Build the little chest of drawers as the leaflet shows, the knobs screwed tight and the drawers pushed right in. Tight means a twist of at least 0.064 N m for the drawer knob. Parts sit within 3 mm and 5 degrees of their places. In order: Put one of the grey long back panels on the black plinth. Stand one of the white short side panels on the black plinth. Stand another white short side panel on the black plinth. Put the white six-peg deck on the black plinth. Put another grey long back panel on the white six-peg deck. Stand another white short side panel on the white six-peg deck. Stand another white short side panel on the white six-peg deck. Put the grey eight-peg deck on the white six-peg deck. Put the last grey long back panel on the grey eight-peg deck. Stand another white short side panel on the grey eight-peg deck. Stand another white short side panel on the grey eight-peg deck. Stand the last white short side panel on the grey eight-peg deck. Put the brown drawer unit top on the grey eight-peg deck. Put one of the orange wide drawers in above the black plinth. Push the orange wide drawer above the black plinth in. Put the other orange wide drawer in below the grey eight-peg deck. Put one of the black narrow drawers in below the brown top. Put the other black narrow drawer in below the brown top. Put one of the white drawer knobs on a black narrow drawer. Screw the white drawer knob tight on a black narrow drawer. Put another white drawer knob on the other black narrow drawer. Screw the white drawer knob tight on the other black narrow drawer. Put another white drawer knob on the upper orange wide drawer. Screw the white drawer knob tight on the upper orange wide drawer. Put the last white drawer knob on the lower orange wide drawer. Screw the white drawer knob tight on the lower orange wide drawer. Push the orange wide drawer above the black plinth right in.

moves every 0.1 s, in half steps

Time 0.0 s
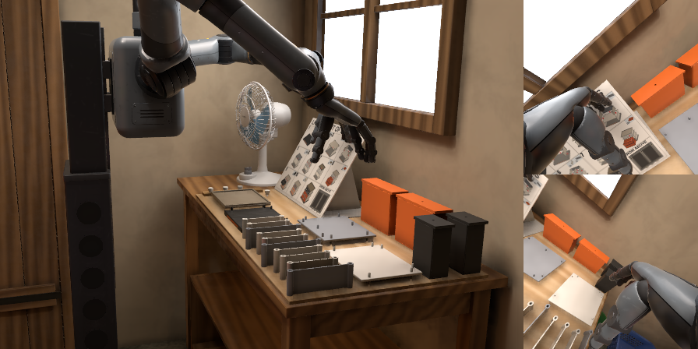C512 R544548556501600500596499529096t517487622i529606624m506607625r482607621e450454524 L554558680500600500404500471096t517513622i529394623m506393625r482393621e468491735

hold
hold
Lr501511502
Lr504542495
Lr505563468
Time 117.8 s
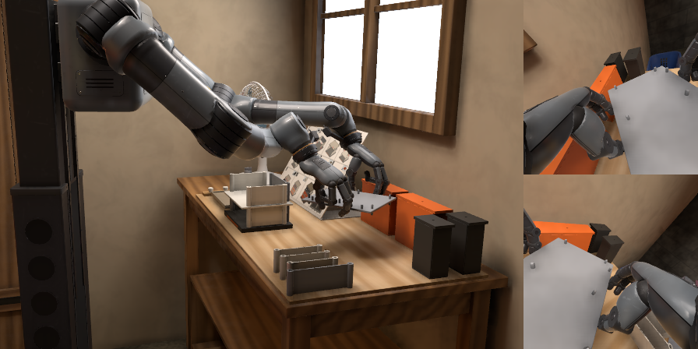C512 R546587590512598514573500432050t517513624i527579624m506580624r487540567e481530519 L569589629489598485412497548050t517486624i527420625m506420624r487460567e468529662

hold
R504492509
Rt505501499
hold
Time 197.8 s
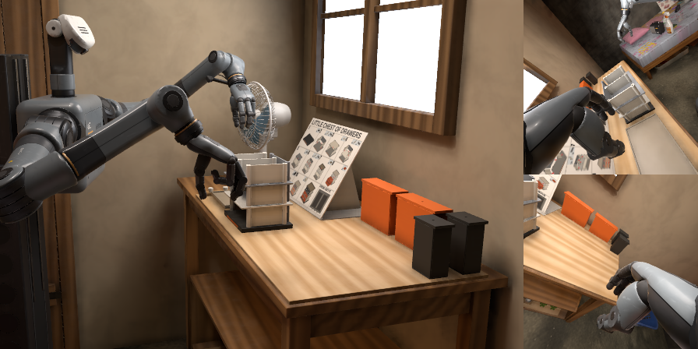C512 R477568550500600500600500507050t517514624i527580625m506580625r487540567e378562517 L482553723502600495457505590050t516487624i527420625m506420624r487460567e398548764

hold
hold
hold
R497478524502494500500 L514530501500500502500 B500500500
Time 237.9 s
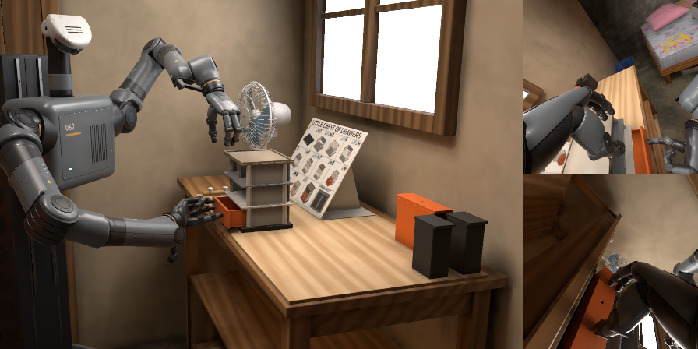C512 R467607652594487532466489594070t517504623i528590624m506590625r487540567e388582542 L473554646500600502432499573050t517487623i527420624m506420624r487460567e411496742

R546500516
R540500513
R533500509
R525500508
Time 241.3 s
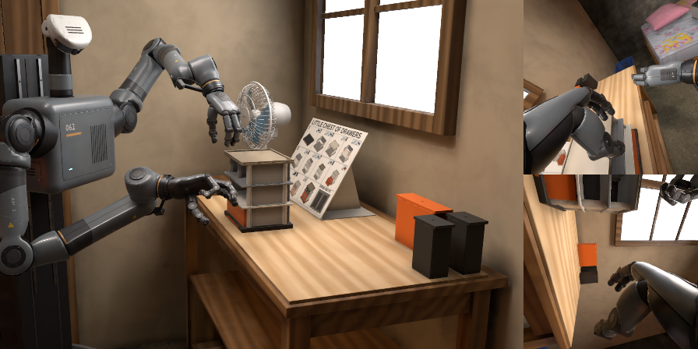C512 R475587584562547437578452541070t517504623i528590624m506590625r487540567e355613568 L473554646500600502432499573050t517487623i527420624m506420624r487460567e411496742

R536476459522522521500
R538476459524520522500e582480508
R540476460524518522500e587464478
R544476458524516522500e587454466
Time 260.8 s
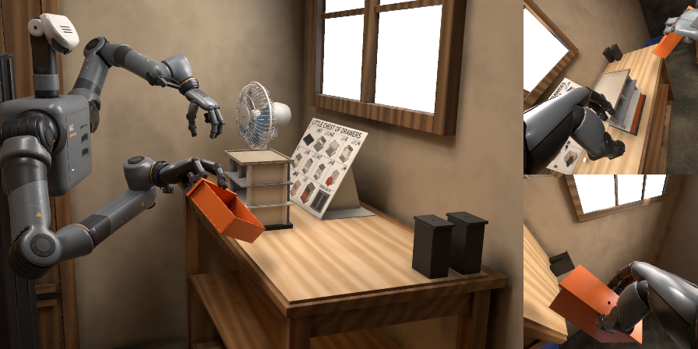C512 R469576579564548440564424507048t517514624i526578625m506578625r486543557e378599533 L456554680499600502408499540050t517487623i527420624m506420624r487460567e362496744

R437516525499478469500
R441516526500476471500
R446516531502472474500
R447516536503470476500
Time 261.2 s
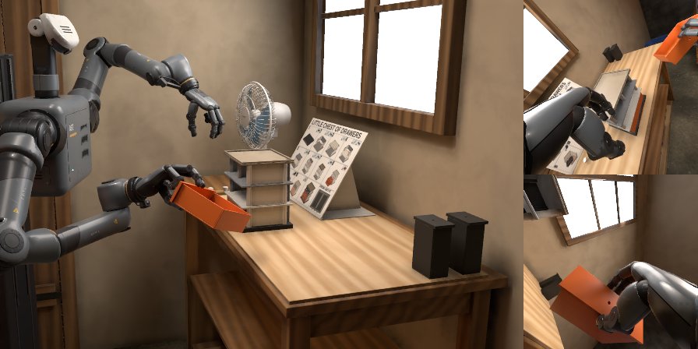C512 R458578584580534451547413515048t517514624i526578625m506578625r486543557e365592524 L456554680499600502408499540050t517487623i527420624m506420624r487460567e362496744

R453516539507470477500
R456516542509470479500
R461518547508468481500
R464518553510468482500e510490492
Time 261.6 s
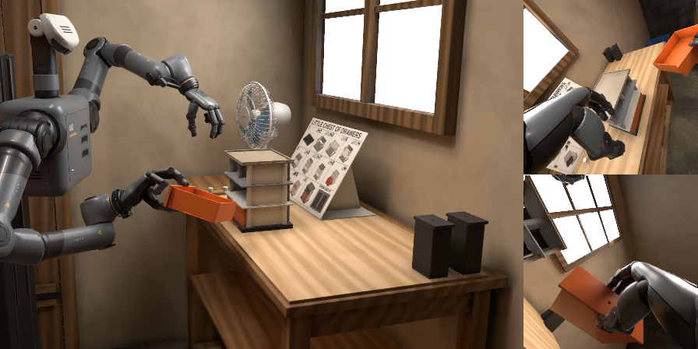C512 R448581595595521475526405519048t517514624i526578625m506578625r486543557e361587519 L456554680499600502408499540050t517487623i527420624m506420624r487460567e362496744

R469520565512468482500
R477522577512468484500
R485522589513468488500
R491522598514468491500
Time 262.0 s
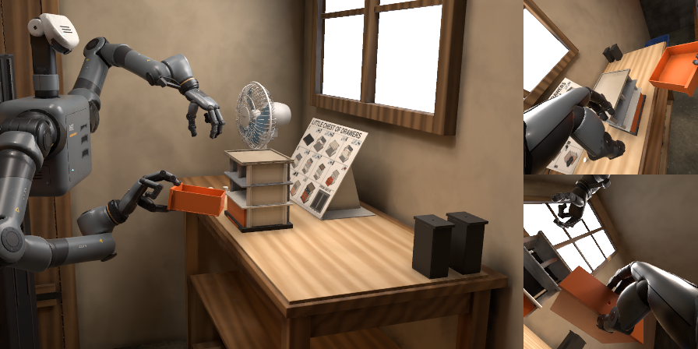C512 R442586612599511500511402514048t517514624i526578625m506578625r486543557e366592524 L456554680499600502408499540050t517487623i527420624m506420624r487460567e362496744

R494524603514468491500
R496524603514468491500
R497522600514470491500
R500520592512472492500
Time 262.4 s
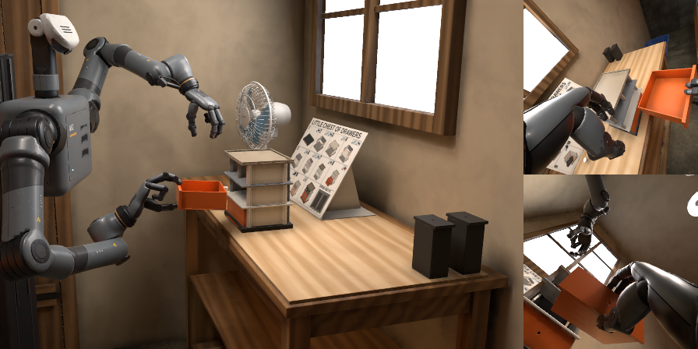C512 R441590635597503522502400504048t517514624i526578625m506578625r486543557e375602536 L456554680499600502408499540050t517487623i527420624m506420624r487460567e362496744

R514514569507480495500
R528506539505490497500
R523502515
R509500504
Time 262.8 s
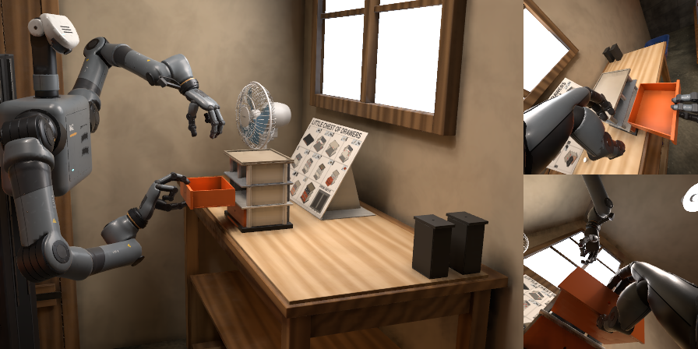C512 R445592645595499531499400500048t517514624i526578625m506578625r486543557e382605543 L456554680499600502408499540050t517487623i527420624m506420624r487460567e362496744

hold
hold
R512500503498498498500
R525502506
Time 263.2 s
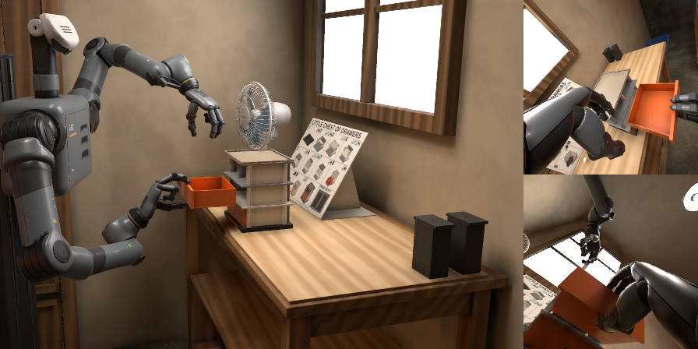C512 R446592645595499532499400500048t517514624i526578625m506578625r486543557e382605543 L456554680499600502408499540050t517487623i527420624m506420624r487460567e362496744

R531502509500498498500
R530500511
R532498511
R534498512
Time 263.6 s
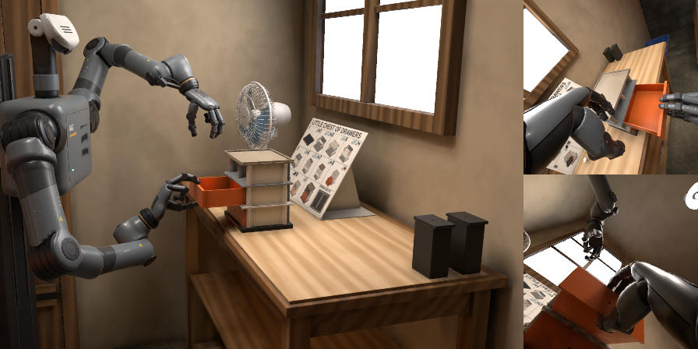C512 R453592647594498533498400500048t517514624i526578625m506578625r486543557e387605546 L456554680499600502408499540050t517487623i527420624m506420624r487460567e362496744

R542500513
R553502518
R557500521
R557500519
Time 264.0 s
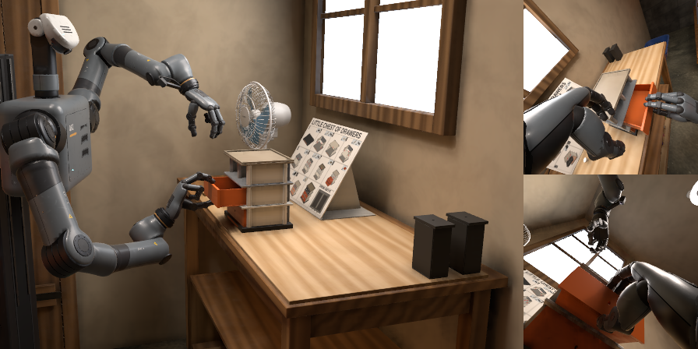C512 R463593650595498533498400500048t517514624i526578625m506578625r486543557e393605551 L456554680499600502408499540050t517487623i527420624m506420624r487460567e362496744

R551500517
R544500514
R525500508
hold
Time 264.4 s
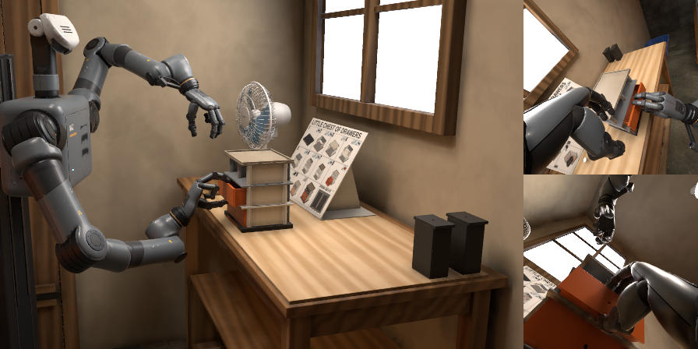C512 R473593654595498533498400500048t517514624i526578625m506578625r486543557e398604556 L456554680499600502408499540050t517487623i527420624m506420624r487460567e362496744

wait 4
Rt501509499i500495499m500496499
Rt500499500i500499500m500499500
Ri500501500m500501500
R500502500t500499500i500502500m500502500
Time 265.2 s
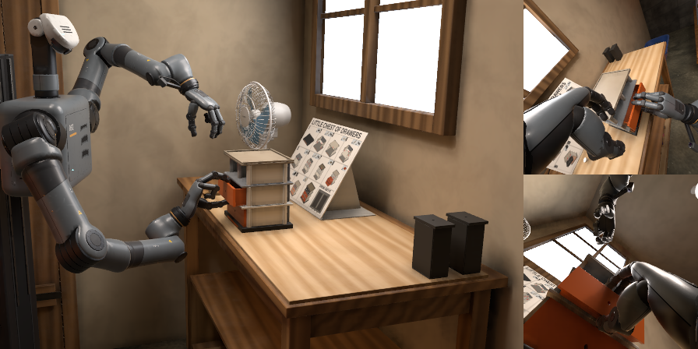C512 R473593654595498533498400500051t517512624i526579625m506579625r486543557e398604556 L456554680499600502408499540050t517487623i527420624m506420624r487460567e362496744

Rt500499500i500502500m500502500
Rt500498500i500503500m500502500
Rt500495500i501507500m500506500r500499504
Rt500496500i500505500m500505500r500499505
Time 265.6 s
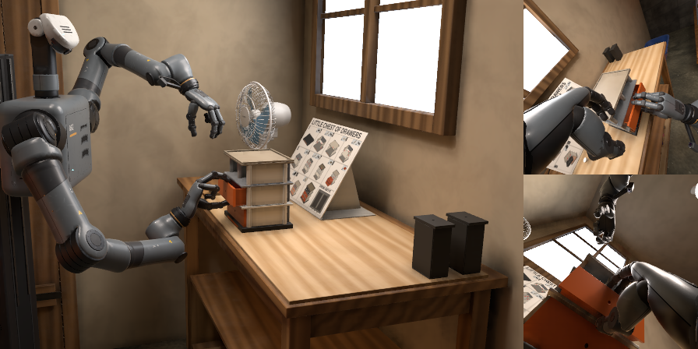C512 R473593654595498533498400500055t517510624i527582625m506582625r486543557e398604556 L456554680499600502408499540050t517487623i527420624m506420624r487460567e362496744

Rr500499505
Rr500499505
Rr500499504
Rr500499504
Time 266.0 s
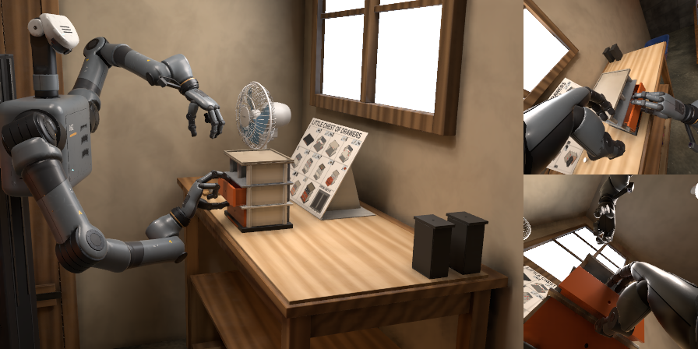C512 R473593654595498533498400500062t517507624i527586625m506586625r487541564e398604556 L456554680499600502408499540050t517487623i527420624m506420624r487460567e362496744

hold
hold
hold
R498500500
R494500499
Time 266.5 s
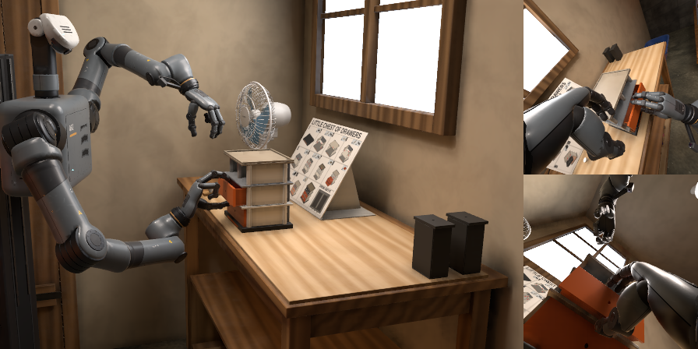C512 R473593654595498533498400500063t517507624i527586625m506586625r487540567e398604556 L456554680499600502408499540050t517487623i527420624m506420624r487460567e362496744

R489500495
R483500494
R477500493
R481500494
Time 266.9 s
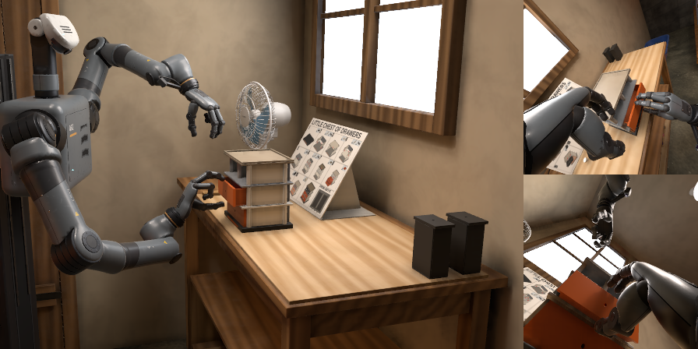C512 R469593653594498533498400500063t517507624i527586625m506586625r487540567e396604554 L456554680499600502408499540050t517487623i527420624m506420624r487460567e362496744

hold
hold
R500498500
hold
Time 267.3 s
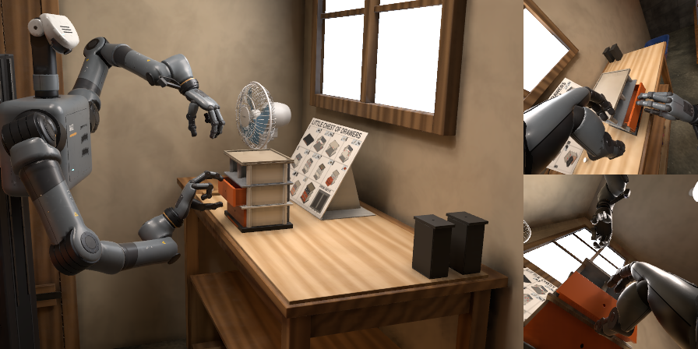C512 R469593653594498533498400500063t517507624i527586625m506586625r487540567e395604554 L456554680499600502408499540050t517487623i527420624m506420624r487460567e362496744

R500500500491502496500t500497500i500504500m500504500
R500500500477502491500
R500498500461502483500t500497500
R500498500444504475500
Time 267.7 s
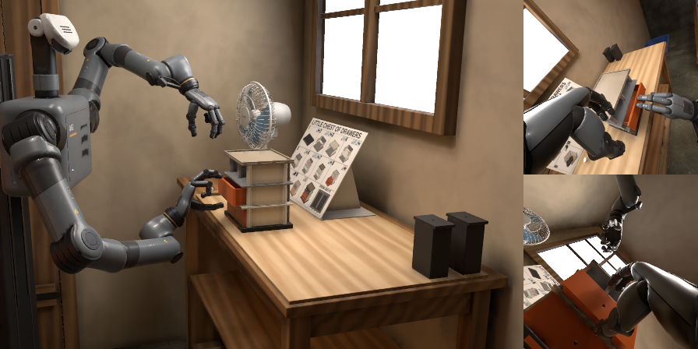C512 R469593653595496531489403522069t517504624i527590625m506590625r487540567e397602550 L456554680499600502408499540050t517487623i527420624m506420624r487460567e362496744

R498498500435506471500
R498500500430506472500
R500498500430504472500
R500498500430504472500
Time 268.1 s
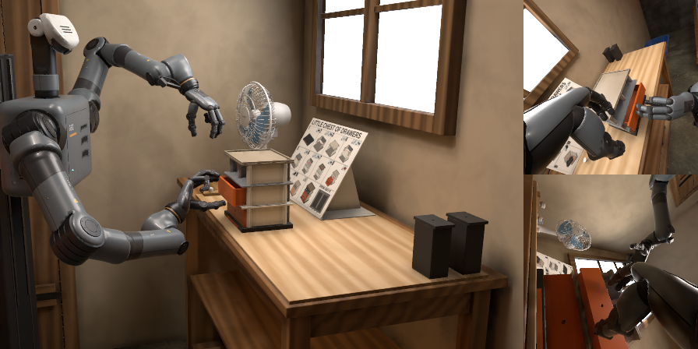C512 R469592652595492530473432568070t517504624i527590625m506590625r487540567e401593540 L456554680499600502408499540050t517487623i527420624m506420624r487460567e362496744

R498498500433504471500
R498498500433504471500
R500498500438504474500
R500498500447504478500
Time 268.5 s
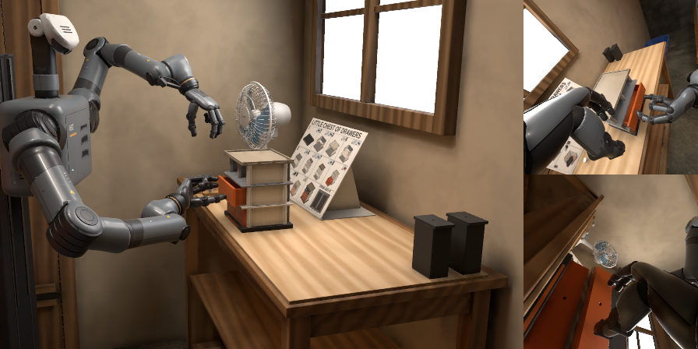C512 R468592652594488531466472590070t517504624i527590625m506590625r487540567e402586533 L456554680499600502408499540050t517487623i527420624m506420624r487460567e362496744

R510500502464502486500
R527500508
R534498512
R530500511
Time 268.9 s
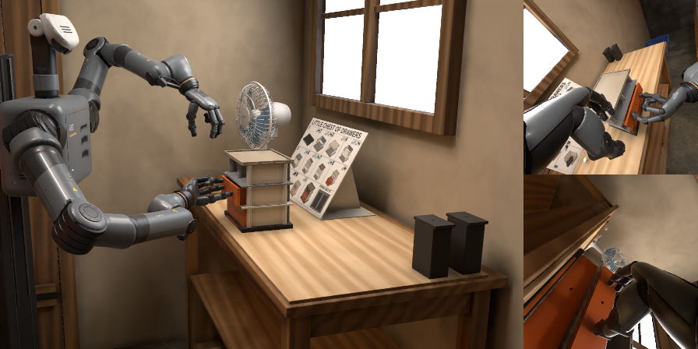C512 R474592654594487532466489593070t517504624i527590625m506590625r487540567e405584534 L456554680499600502408499540050t517487623i527420624m506420624r487460567e362496744

R525500509
R519500506
R513500505
hold
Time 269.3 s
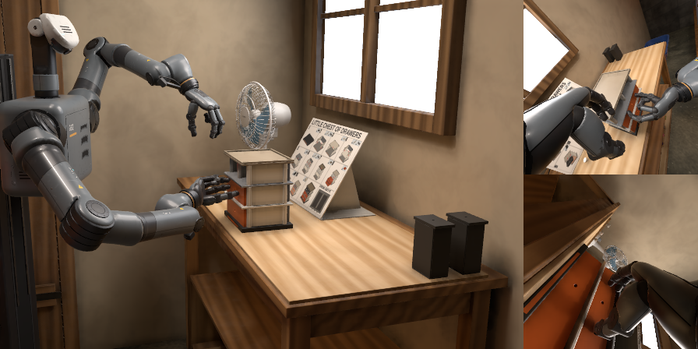C512 R477592656594487532466489593070t517504624i527590625m506590625r487540567e408583537 L456554680499600502408499540050t517487623i527420624m506420624r487460567e362496744

R502500500
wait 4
R502500500
hold
hold
R476500489
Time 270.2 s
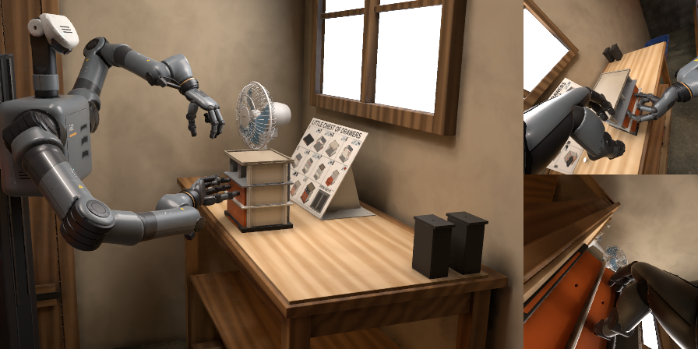C512 R477592655594487532466489593070t517504624i528590625m506590625r487540567e408583537 L456554680499600502408499540050t517487623i527420624m506420624r487460567e362496744

R456500476502502502500e454520476
R467494454506508510500e440520466
R493488431511514517500e441510462
R513488421513518523500e445500463
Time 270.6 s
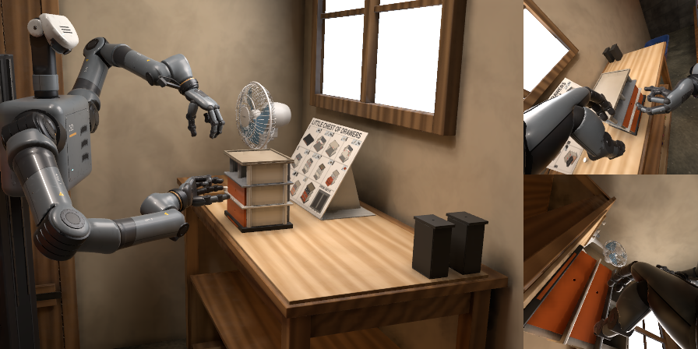C512 R472591646596493527472483595070t517504624i528590625m506590625r487540567e397586530 L456554680499600502408499540050t517487623i527420624m506420624r487460567e362496744

R524488417515520526500
R529486416517522524500
R527486416517522524500
R527484414517522524500
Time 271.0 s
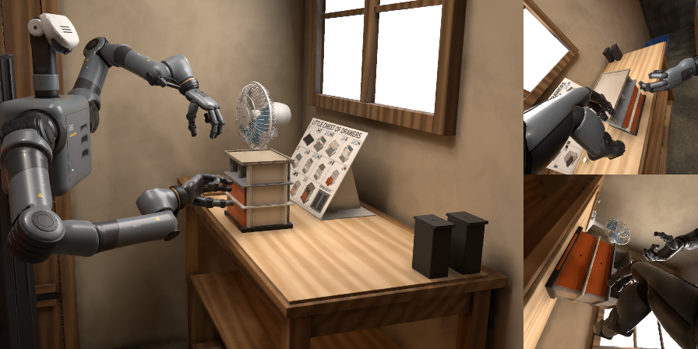C512 R478588624599512510494466594070t517504624i528590625m506590625r487540567e386585523 L456554680499600502408499540050t517487623i527420624m506420624r487460567e362496744

R529486414515522524500e470476471
R529486414515522526500e481460467
R529486414517522526500e485450466
R529486414517522524500e486444468
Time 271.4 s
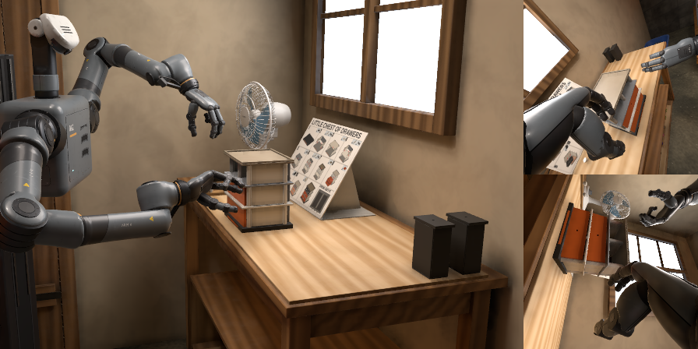C512 R484586607596528499514457589070t517504624i528590625m506590625r487540567e380577516 L456554680499600502408499540050t517487623i527420624m506420624r487460567e362496744

R529484414515522524500
R529484414515522526500
R529486414515522526500
R529486414515522526500
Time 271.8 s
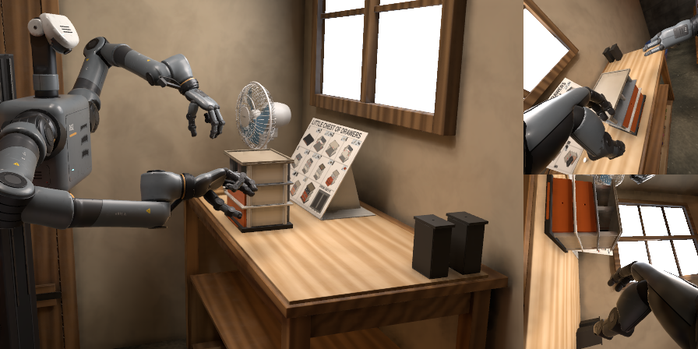C512 R490583586586549488539451578070t517504624i528590625m506590625r487540567e378563510 L456554680499600502408499540050t517487623i527420624m506420624r487460567e362496744

R529484412515522526500
R529484412515522524500
R531484413515522524500e498420491
R531484413515522526500
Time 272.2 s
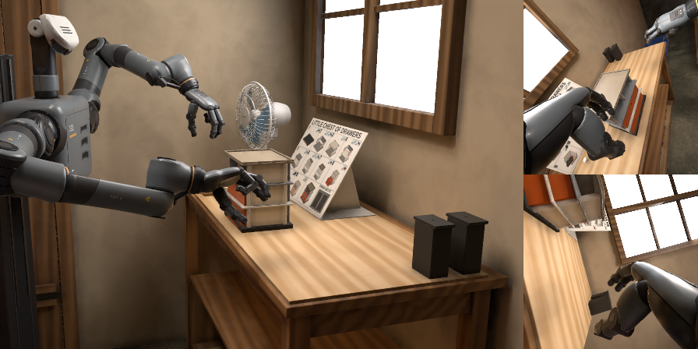C512 R497580566573566482559452565070t517504624i528590625m506590625r487540567e376547507 L456554680499600502408499540050t517487623i527420624m506420624r487460567e362496744

R531484413515522526500
R529484412515520526500
R530486410517520526500
R532484411517522526500
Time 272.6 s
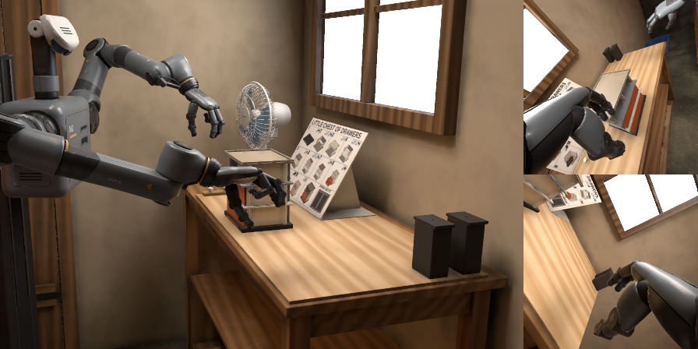C512 R502578549558580481575458551070t517504624i528590625m506590625r487540567e377533508 L456554680499600502408499540050t517487623i527420624m506420624r487460567e362497744

R532486411515522526500
R532486411515522526500
R530486410515522526500
R529488412514522528500
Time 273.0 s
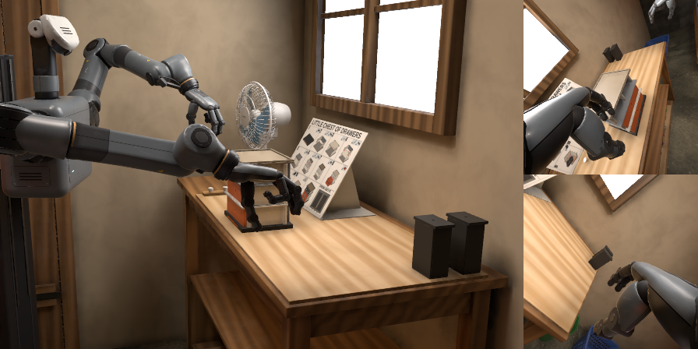C512 R509575527536592485590470531070t517504624i528590625m506590625r487540567e381529510 L456554680499600502408499540050t517487623i527420624m506420624r487460567e362497744

R531490413514520528500
R531488413517520526500
R531488413515522526500
R532486411515522526500
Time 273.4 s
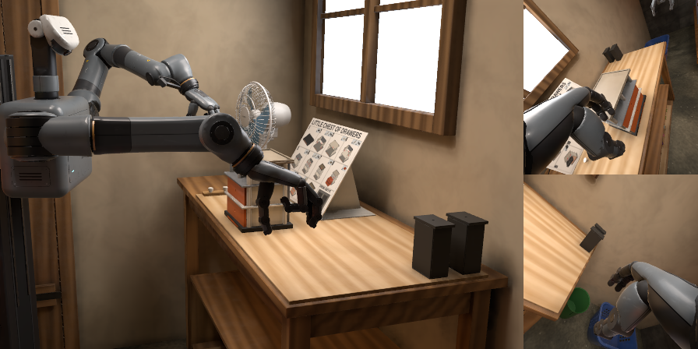C512 R515572508515599493598486513070t517504624i528590625m506590625r487540567e393533513 L456554680500600502408499540050t517487623i527420624m506420624r487460567e362497744

R531488415515520524500e585514541
R525492434510516519500e580504544
R517494452505512513500
R508496475502508509500
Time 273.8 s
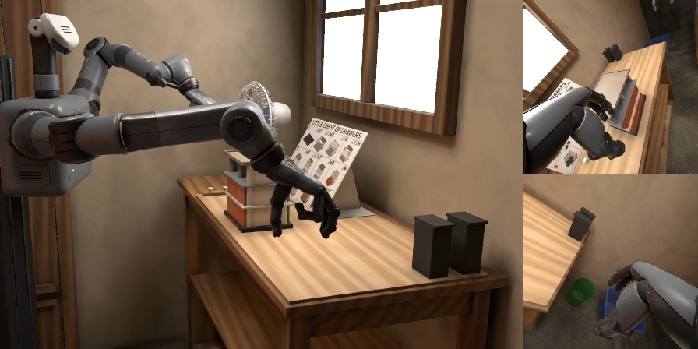C512 R519571495501600501600499503070t517504624i528590625m506590625r487540567e410535522 L456554680499600502408499540050t517487623i527420624m506420624r487460567e362496744

R502498492
hold
hold
hold
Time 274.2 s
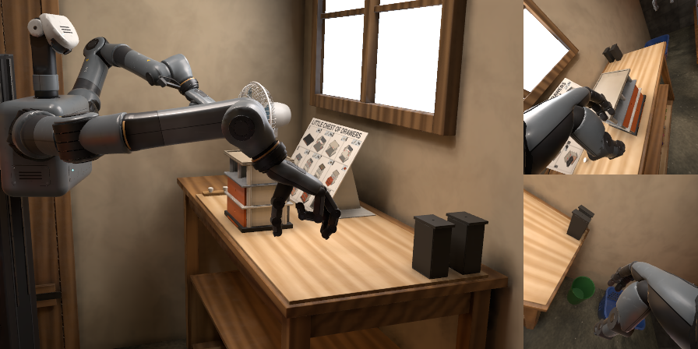C512 R519571495501600500600499502070t517504624i528590625m506590625r487540567e411535523 L456554680499600502408499540050t517487623i527420624m506420624r487460567e362496744

B508500506
B521500518
B535501532
R513508507 L511506505 B546502543
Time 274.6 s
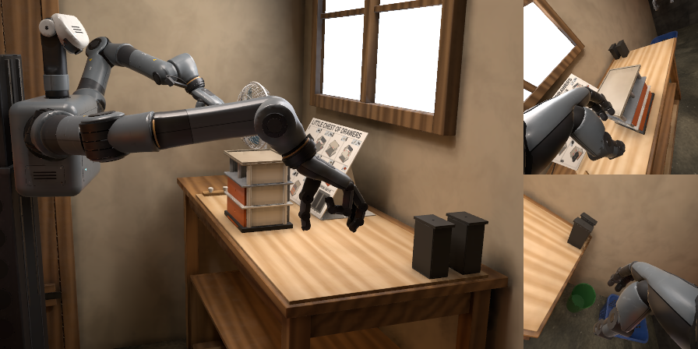C512 R538570507501600501600499508070t517504624i528590625m506590625r487540567e425535527 L463554688500600502406499534050t517487623i527420624m506420624r487460567e365496745

B554503549
L501502504 B559503551
B560503550
R500498500 B556502546
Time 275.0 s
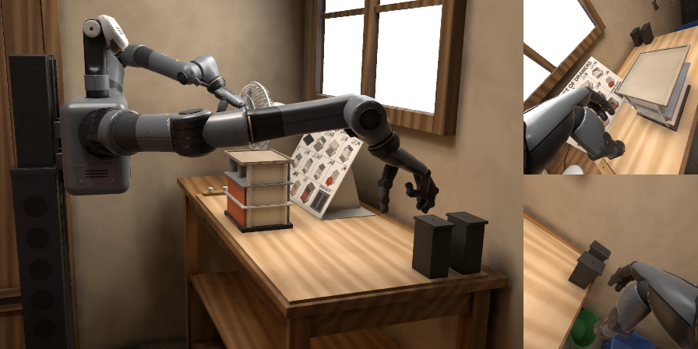C512 R576571538501600500598499522070t517504624i528590625m506590625r487540567e465535544 L477554707499600501402499521050t517487623i527420624m506420624r487460567e372496750

R500498500500498500500 B549502541
B538501532
R494494499 B524501521
R491494494 B510500508
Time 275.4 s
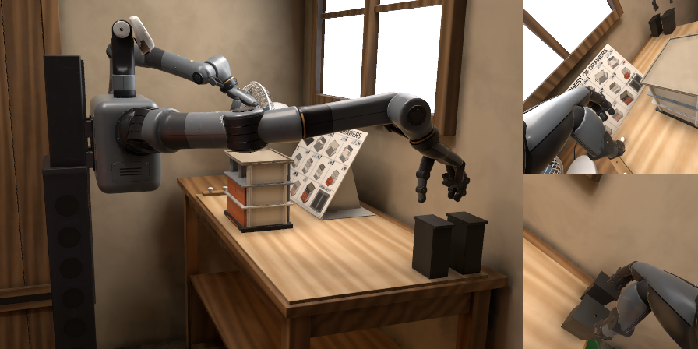C512 R603571565500600500594500533070t517504624i528590625m506590625r487540567e491535558 L487555722498600501401498510050t517487623i527420624m506420624r487460567e377496754

R490494490500502498500 L493494492
R493496492
hold
hold
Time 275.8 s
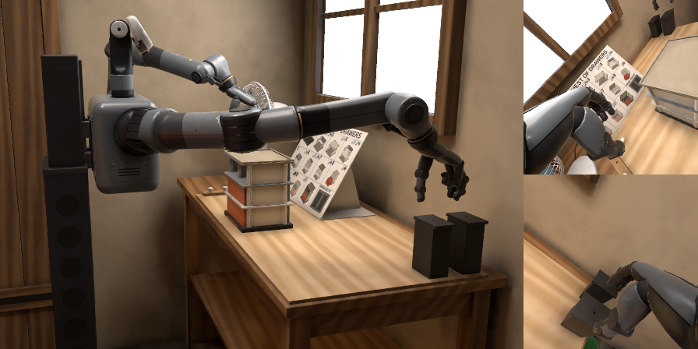C512 R601571563501600500595499532070t517504624i528590625m506590625r487540567e490535558 L486554721499600501401499511050t517487623i527420624m506420624r487460567e377496754

hold
hold
hold
hold
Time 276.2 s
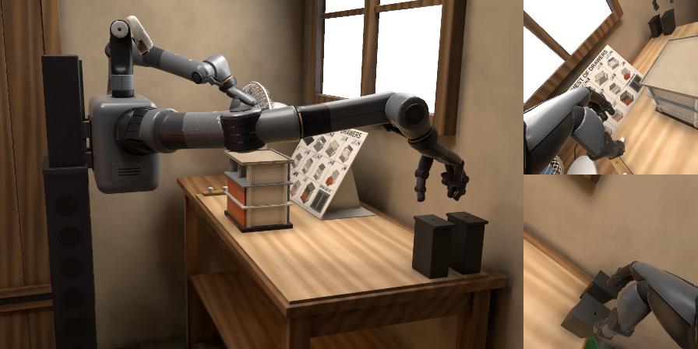C512 R601571563501600500595499532070t517504624i528590625m506590625r487540567e491535558 L486554721499600501401499511050t517487623i527420624m506420624r487460567e377496754

hold
R497508497
R493516494
R495522495
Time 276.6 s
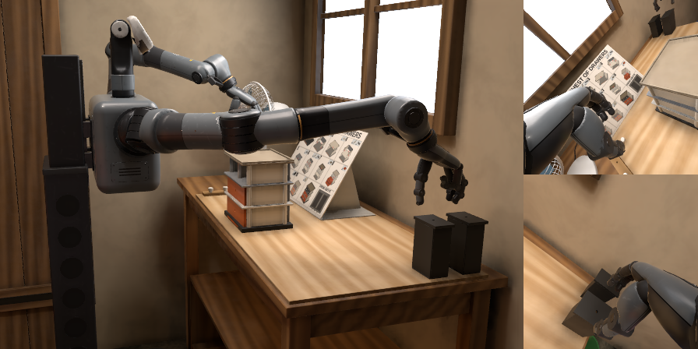C512 R601573563501600500595499532070t517504624i528590625m506590625r487540567e490535557 L486554721499600501401499511050t517487623i527420624m506420624r487460567e377496754

R499520496
R500514500
hold
hold
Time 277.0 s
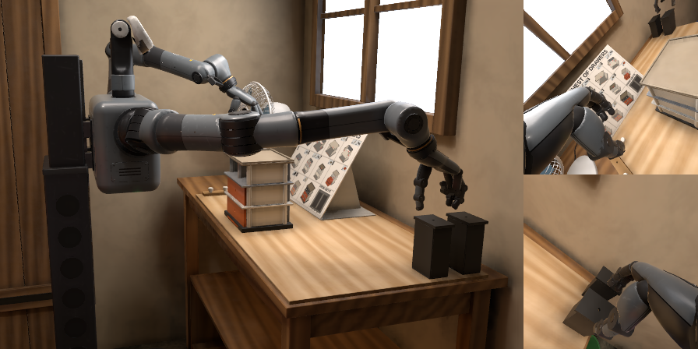C512 R601575562501600500595499532070t517504624i528590625m506590625r487540567e489536556 L486554721499600501401499511050t517487623i527420624m506420624r487460567e377496754

hold
hold
R498512500500502500500
R498524498
R498532498
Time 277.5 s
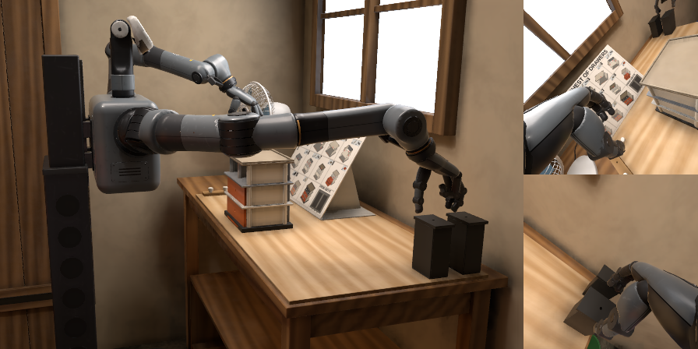C512 R601578562501600500595499531070t517504624i528590625m506590625r487540567e489537555 L486554721499600501401499511050t517487623i527420624m506420624r487460567e377496754

R500534500
R500532500
R500528500
R500516500
